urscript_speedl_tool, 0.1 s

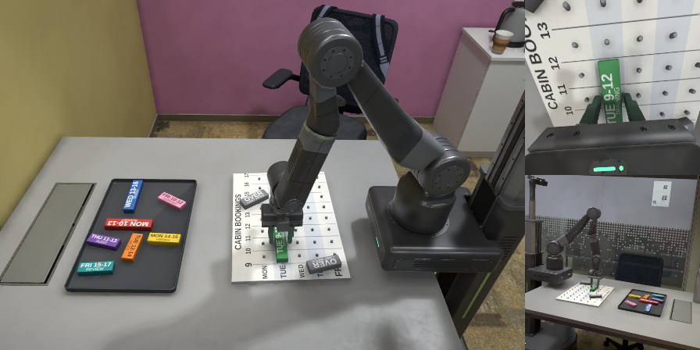R 60 897 787, 0 100 0, 100 0 4, 42. Base. Camera 932, 1 64 77, 100 -1 0

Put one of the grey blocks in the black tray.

speedl(in_tool([0.028, -0.013, -0.156, 0.00, 0.00, 0.17]), a=5)
rq_move(157)
set_base([0.000, 0.000, 0.00])
